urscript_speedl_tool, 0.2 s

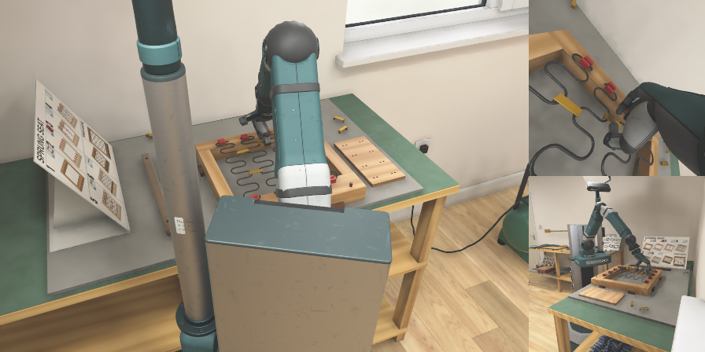R -9 757 1160, 16 99 -4, -32 9 94, 10, tips 17 29 106, 17 65 108, 6 43 72. Base. Camera 830, -1 61 79, 100 1 0

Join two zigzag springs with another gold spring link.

speedl(in_tool([-0.005, -0.003, -0.037, 0.00, 0.00, 0.00]), a=5)
rq_move(227)
set_thumb([0.000, 0.000, 0.000])
set_index([0.000, 0.000, 0.000])
set_middle([0.000, 0.000, 0.000])
set_base([0.000, 0.000, 0.00])
